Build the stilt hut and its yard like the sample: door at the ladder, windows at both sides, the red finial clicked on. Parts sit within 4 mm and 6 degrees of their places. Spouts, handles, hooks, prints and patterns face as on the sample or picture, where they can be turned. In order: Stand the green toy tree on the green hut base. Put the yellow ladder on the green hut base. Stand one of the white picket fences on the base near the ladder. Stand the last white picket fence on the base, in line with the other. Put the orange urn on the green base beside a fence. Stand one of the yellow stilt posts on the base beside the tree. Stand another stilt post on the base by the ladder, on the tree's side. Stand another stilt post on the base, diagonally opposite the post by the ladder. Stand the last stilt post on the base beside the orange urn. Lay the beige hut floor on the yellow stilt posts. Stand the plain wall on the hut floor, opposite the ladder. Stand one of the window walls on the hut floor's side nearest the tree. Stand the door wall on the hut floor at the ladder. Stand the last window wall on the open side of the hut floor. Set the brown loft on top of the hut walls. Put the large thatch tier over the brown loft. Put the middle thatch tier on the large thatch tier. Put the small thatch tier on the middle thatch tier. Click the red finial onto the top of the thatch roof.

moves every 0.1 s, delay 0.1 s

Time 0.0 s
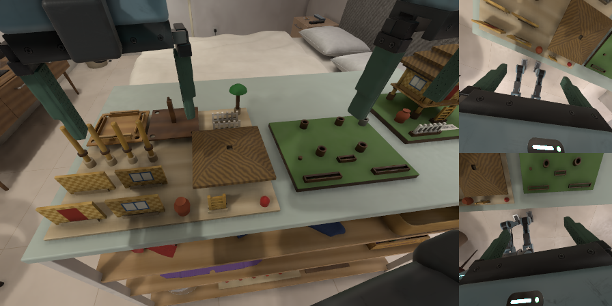C547 R550533299499600500595500531110e618485263 L472535294500600500595500531110e408498255 E482546

hold
R500497500 L500497500e500505504
R500490499e498487494 L500490499e500510510
R500482499e497477491 L501482499e502509513
R500476500501500500500e497474491 L501476499501500500500e505503511
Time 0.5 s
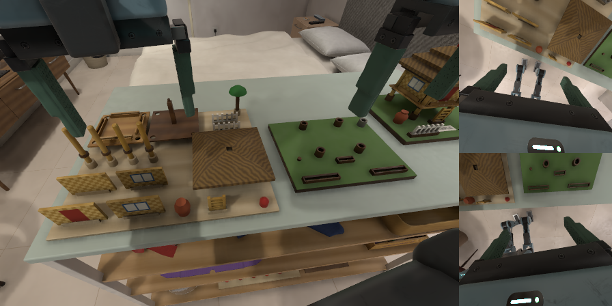C547 R550532300499600500595500531110e617485262 L472534294500600500595500531110e408503258 E482546

R500476500e497475493 L500476500e506498508
R501477500e498476494 L500477500e506494506
R500479500e498477496 L500479501e505492504
R500481500e498478497 L500482501e505491503
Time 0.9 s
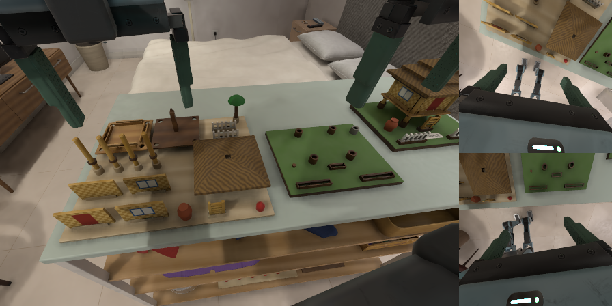C547 R549530302499600501595500531110e615483262 L471532296500600500595499531110e410511264 E482546

R500485501e498479498 L500486500e503490501
Re499483500 L500493501499500500500e500492500
R500499501499500500500
R500501501
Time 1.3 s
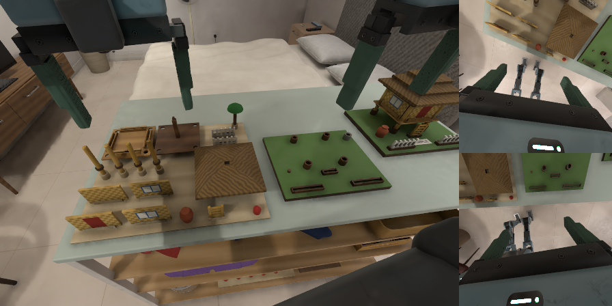C547 R548534305499600501595500531110e614482263 L470536299500600500595500531110e410515267 E482546

hold
hold
hold
B500499500
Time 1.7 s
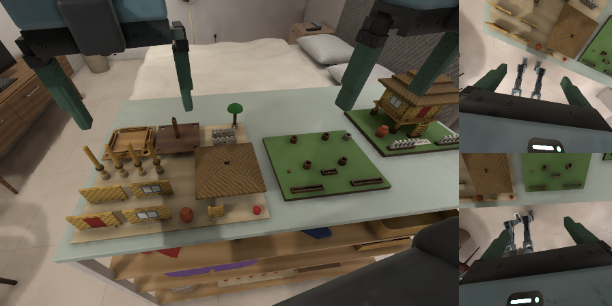C547 R548534305499600500595501531110e614482263 L470536299500600499595500531110e410515267 E482546

B501495498
B502491496
B503486495
B504482493
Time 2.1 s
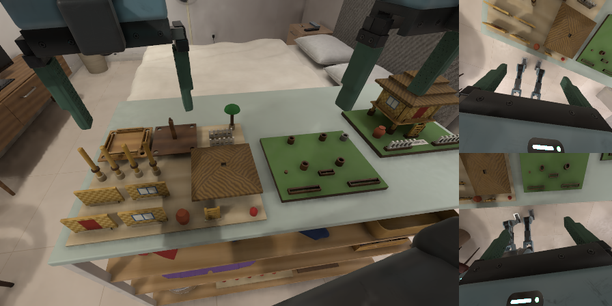C547 R549533305499600500595501531110e614482263 L471536299500600500595500531110e410515267 E482546

B505477491
B506474490
B507471489
B507469488
